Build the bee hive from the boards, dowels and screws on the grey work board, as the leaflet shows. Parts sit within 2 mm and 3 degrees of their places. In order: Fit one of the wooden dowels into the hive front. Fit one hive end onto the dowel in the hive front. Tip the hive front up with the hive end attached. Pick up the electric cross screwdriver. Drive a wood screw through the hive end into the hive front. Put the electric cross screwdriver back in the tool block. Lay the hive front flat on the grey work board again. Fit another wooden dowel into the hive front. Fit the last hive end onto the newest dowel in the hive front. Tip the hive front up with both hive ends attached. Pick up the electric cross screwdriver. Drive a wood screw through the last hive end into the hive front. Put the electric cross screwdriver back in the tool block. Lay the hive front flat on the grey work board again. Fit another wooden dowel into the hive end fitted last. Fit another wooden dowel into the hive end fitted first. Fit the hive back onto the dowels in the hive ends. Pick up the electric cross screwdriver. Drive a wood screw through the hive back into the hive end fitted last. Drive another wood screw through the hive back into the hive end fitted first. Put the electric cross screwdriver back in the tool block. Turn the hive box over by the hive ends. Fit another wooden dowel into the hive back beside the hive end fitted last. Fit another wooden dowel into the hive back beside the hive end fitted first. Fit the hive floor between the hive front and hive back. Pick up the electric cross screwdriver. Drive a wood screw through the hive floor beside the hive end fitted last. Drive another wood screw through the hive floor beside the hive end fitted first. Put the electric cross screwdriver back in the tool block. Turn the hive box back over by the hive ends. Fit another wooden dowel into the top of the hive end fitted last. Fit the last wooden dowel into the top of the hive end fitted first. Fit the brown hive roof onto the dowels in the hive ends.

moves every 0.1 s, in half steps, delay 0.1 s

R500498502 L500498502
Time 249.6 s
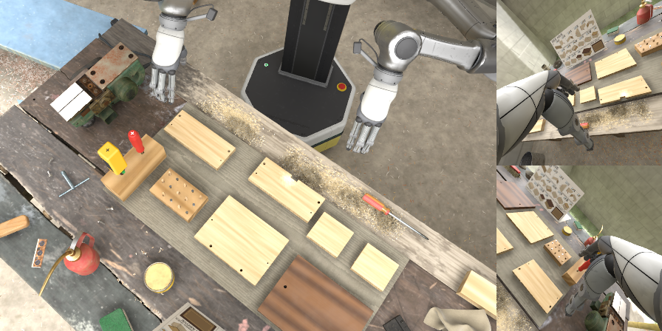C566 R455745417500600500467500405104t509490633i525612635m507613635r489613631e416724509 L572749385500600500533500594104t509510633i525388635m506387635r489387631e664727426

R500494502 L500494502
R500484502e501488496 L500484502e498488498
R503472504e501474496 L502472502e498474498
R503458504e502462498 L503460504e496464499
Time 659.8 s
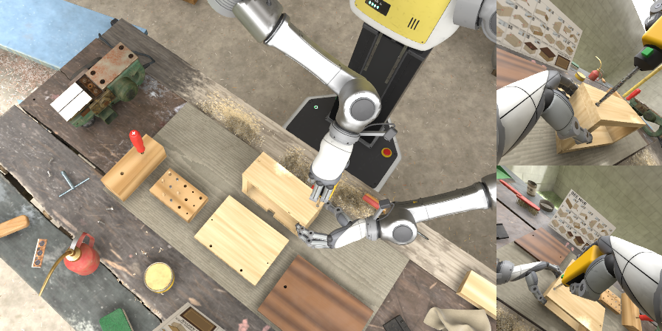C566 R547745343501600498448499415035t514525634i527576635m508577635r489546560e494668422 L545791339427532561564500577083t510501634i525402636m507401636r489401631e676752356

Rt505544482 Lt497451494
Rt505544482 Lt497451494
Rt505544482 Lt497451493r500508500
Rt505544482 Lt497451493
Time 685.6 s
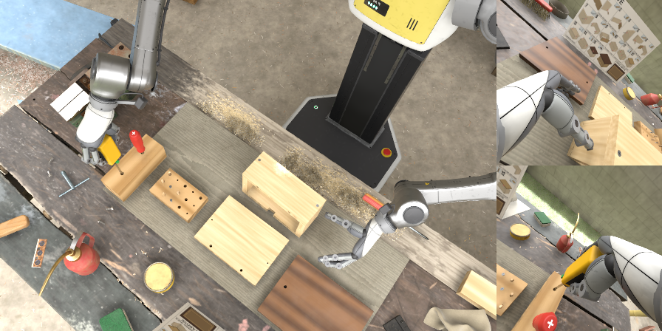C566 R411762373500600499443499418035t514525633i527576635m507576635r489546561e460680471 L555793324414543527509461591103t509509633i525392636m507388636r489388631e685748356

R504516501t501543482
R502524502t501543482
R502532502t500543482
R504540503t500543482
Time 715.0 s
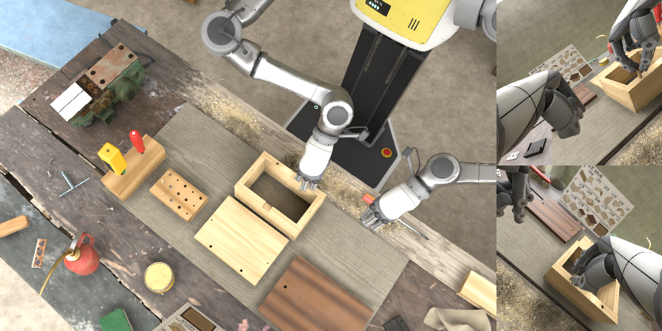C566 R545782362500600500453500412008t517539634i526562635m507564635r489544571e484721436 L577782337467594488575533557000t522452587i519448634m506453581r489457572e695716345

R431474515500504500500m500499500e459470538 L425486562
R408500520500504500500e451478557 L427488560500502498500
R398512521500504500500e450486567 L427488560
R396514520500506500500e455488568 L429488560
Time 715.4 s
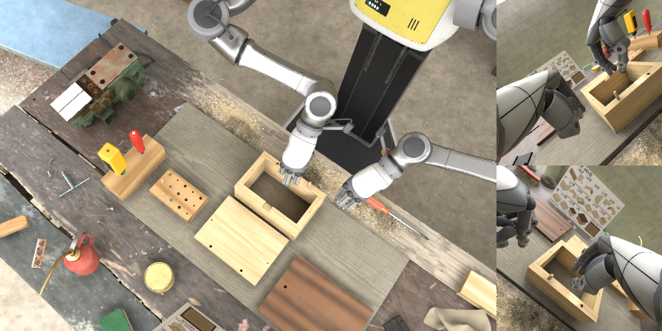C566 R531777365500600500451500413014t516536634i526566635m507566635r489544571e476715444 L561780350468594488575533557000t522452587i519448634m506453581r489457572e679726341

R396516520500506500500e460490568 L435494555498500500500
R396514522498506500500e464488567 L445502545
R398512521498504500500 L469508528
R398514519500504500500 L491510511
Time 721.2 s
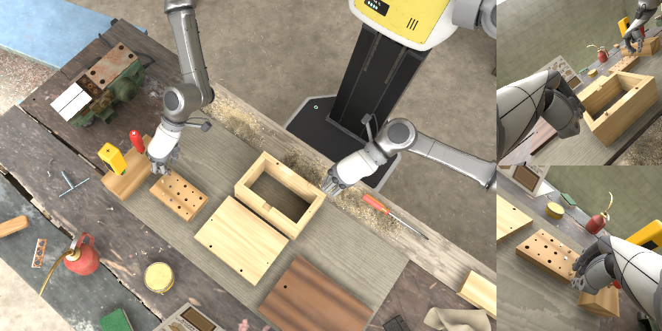C566 R445798380500600500438500421014t516536634i526566635m507566635r489544571e460712482 L554776356468594488576533557000t522452587i519448635m506453581r489457572e670729339

R497514480
R498518486 L502500500
R501518496
R502516502
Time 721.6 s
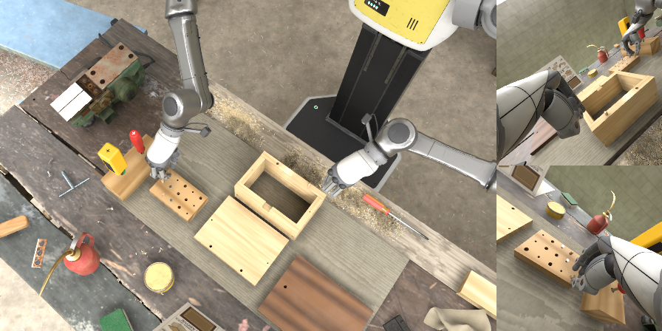C566 R444801377500600500438500421014t516536634i526566635m507566635r489544571e461715479 L554776355468594488576533557000t522452587i519448635m506453581r489457572e670729339

R503514504
hold
hold
hold
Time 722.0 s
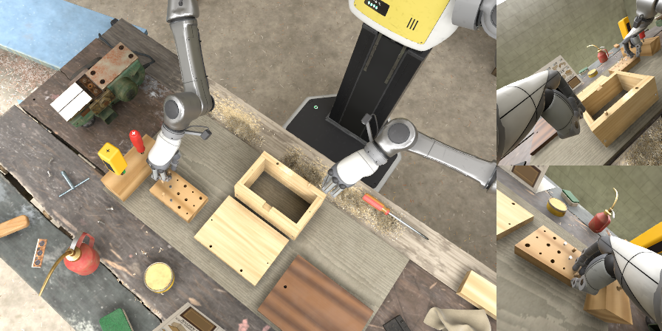C566 R444804377500600500438500421014t516536634i526566635m507566635r489544571e462716479 L554776355468594488576533557000t522452587i519448635m506453581r489457572e670729339

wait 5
Rt501503500i500497500m500497500
Rt501505500i500496500m500495500
Ri500496500
Rt501504500i500496500m500495500
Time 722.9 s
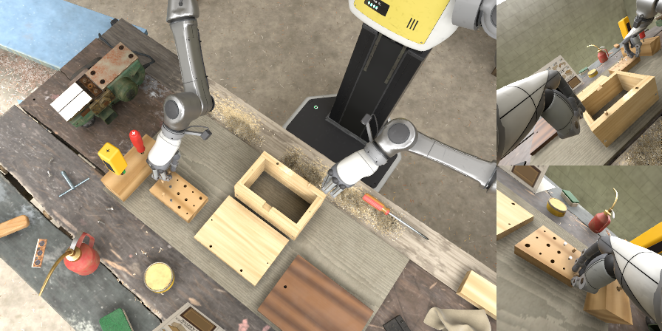C566 R444804377500600500438500421007t517539634i526563635m507562635r489544571e462716479 L554776355468594488576533557000t522452587i519448635m506453581r489457572e670729339

Rt501504500i500496500m500495500
Ri500495500m500495500
Rt501504500i500495500m500496500
Rt500501500i499499500m500499500
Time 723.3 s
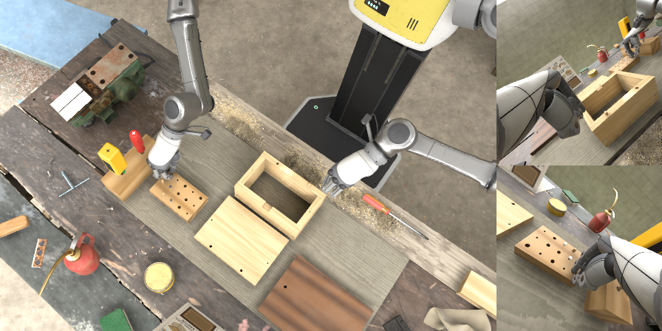C566 R444804377500600500438500421000t517542635i526558636m507557636r489544571e462716479 L554776355468594488576533557000t522452587i519448635m506453581r489457572e670729339

Rt500502499i499500499m500500499r500500498
Rr500500497
R500490502t500504499i500497499m500497499 L513508492
R500474502r500500498 L535526475
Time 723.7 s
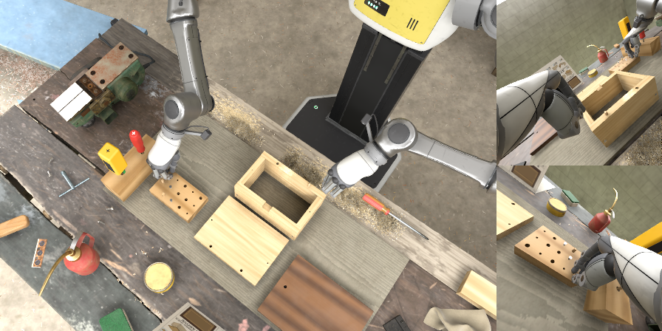C566 R444803377500600500438500421000t517543634i526559635m507557635r489544569e462716479 L555777355468594488576533557000t522452587i519448635m506453581r489457572e671729340

R510462501 L544532470
R526460501e494474499 L535524477
R551464503500498500500e496480497 L519514487
R579472504500494500500e498490498 L505504495
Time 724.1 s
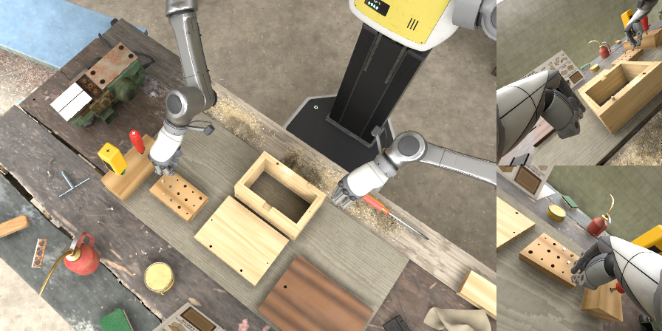C566 R448796377500600500438499421000t517543634i526558635m507555635r489544568e460712480 L561782350468594488576533557000t522452587i519448635m506453581r489457572e679728342

R597474503500494500500
R603474505502494500500
R605474504502492500500 L502498502
R607474504502492500500e505500475
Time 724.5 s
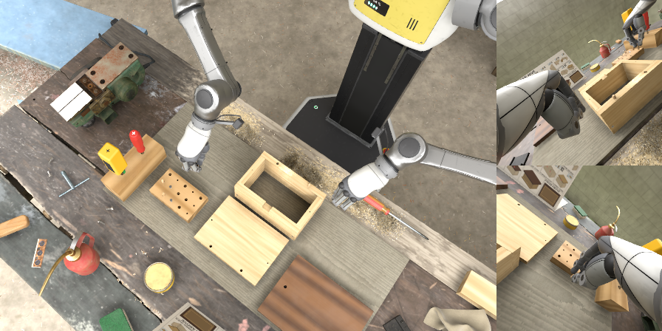C566 R472790378499600500443499418000t517543634i526558635m507555635r489544568e460711480 L562783349468594488576533557000t522452587i519448635m506453581r489457572e680728342

R607476504502494498500e506502471
R605476502500494498500e508506469
R605476502500492498500e511508462
R605474504502492500500e514508454
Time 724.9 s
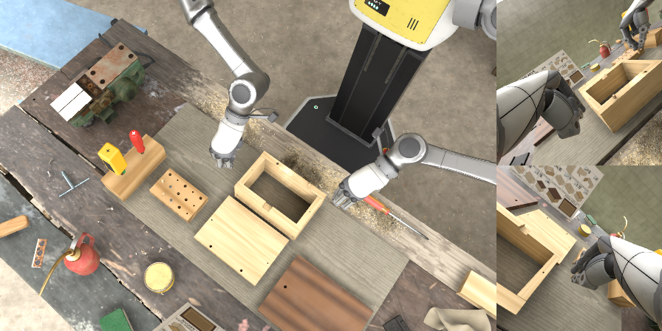C566 R495785378500600499447499415000t517543634i526558635m507555635r489544568e462712474 L562783349468594488576533557000t522452587i519448635m506453581r489457572e680728342

R605474504502494500500e518512449
R605476504502494500500e521512445
R595484504502492500500e523514447
R581500503e522522455
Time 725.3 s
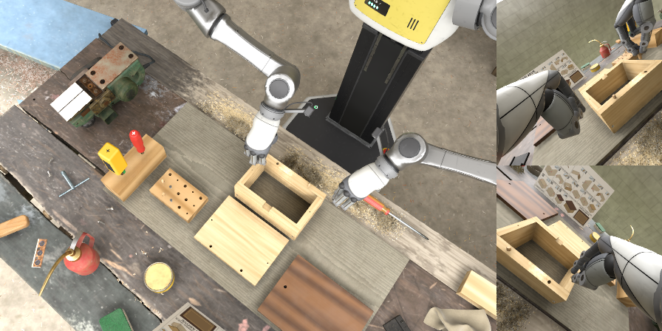C566 R517780378500600500451500413000t517543634i526558635m507555635r489544568e466715463 L562783349468594488576533557000t522452587i519448635m506453581r489457572e680728342

R555510503500496500500e518522469
R523514503
R504512503
hold
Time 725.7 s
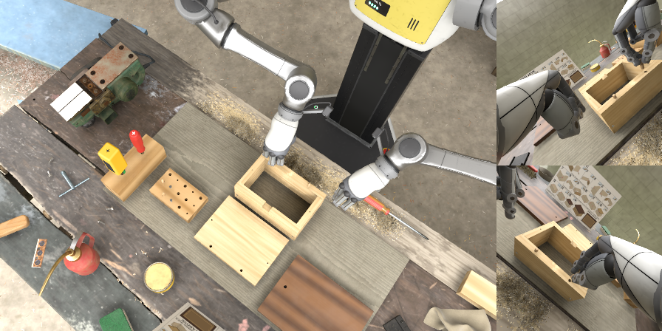C566 R524783379499600500453500412000t517543634i526558635m507555635r489544568e469719459 L562783349468594488576533557000t522452587i519448635m506453581r489457572e680728342

hold
hold
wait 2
L499498504
hold
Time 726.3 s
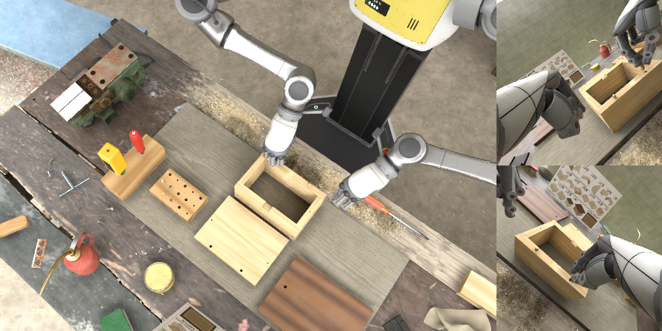C566 R524783379499600500453500412000t517543634i526558635m507555635r489544568e469719459 L562783349468594488576533557000t522452587i519448635m506453581r489457572e679728342

L498498502
hold
hold
R499500506
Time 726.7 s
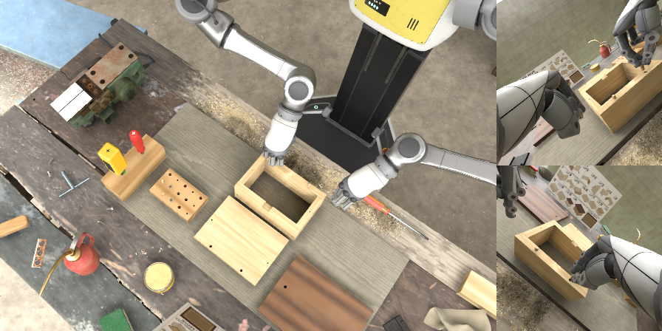C566 R524783379500600500453500412000t517543634i526558635m507555635r489544568e469719459 L561783349468594488576533557000t522452587i519448635m506453581r489457572e679728342

R499504508
hold
R501500504
hold
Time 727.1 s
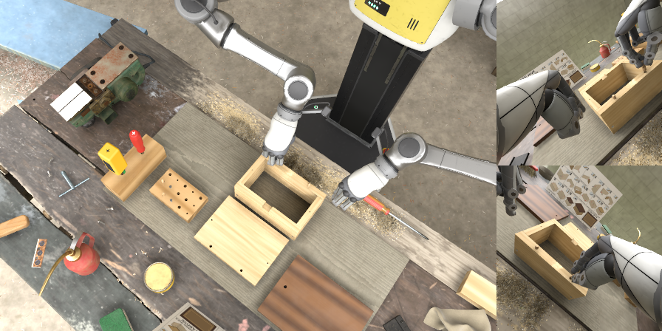C566 R524784380500600500453500412000t517543634i526558635m507555635r489544568e469720460 L561783349468594488576533557000t522452587i519448635m506453581r489457572e679728342

hold
R501502504
R501504504
R501504504
R500504502
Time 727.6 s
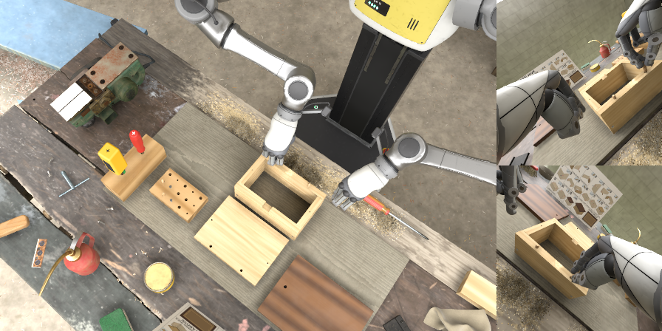C566 R524785380500600500453500412000t517543634i526558635m507555635r489544568e469720460 L561783349468594488576533557000t522452587i519448635m506453581r489457572e679728342

R500504502
R498504502
R498504502
hold
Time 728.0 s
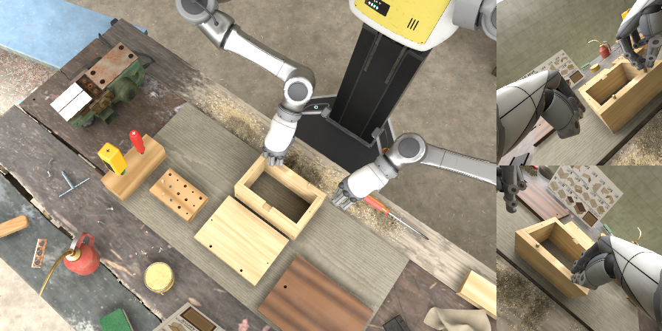C566 R524786380500600500453500412000t517543634i526558635m507555635r489544568e469721460 L561783349468594488576533557000t522452587i519448635m506453581r489457572e679728342

R501502504
L500498502
R498502502
hold
Rt500499500i500501500
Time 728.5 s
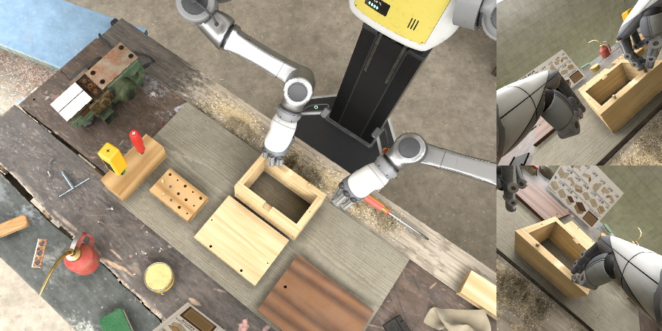C566 R524786380500600500453500412000t517544634i526558635m507554635r489544568e469721460 L562783349468594488576533557000t522452587i519448635m506453581r489457572e679728342

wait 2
Rt500499500i500501500
Ri500501500
hold
Ri500501500
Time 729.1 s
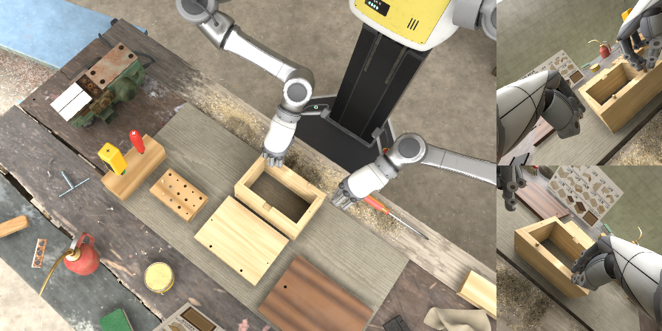C566 R523787380500600500453500412000t517542635i527561636m507554635r489544568e469721460 L562783349468594488576533557000t522452587i519448635m506453581r489457572e679728342

Rt500499500i500501500
hold
Ri500501500
hold
Rt500499500i500501500
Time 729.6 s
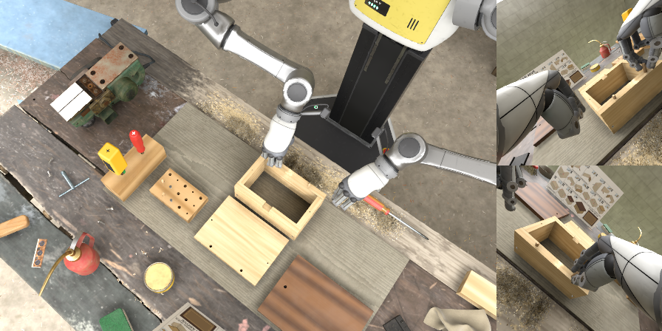C566 R523787380500600500453500412001t517540635i527562636m507554635r489544568e469721460 L562783349468594488576533557000t522452587i519448635m506453581r489457572e679728342

hold
R500496502i499498500m500507501r500500504 L495498507
R500480502t500497500i499502500m500510501 L469494526e461514491
R499462504t499496500i499504500m500511501r500500503 L442490548e426528488
R485448506 L429486558e408538492
R467444510i500502500m500503500 L427486560e405538498
